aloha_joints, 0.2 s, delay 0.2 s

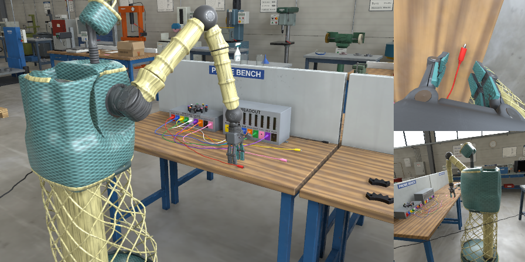R joints 136 10 -26 128 39 -10 27, 502 -478 44, -1 -8 -100, -100 3 1, 56. Torso joints 701. Base. Camera -948 -1403 774, 73 60 -32, 63 -78 -2
[2.381, 0.180, -0.458, 2.228, 0.687, -0.169, 0.467, 0.50, 0.701, 0.000, 0.000, 0.000]

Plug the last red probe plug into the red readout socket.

[2.342, 0.227, -0.424, 2.213, 0.683, -0.114, 0.451, 0.21, 0.701, 0.000, 0.000, 0.000]
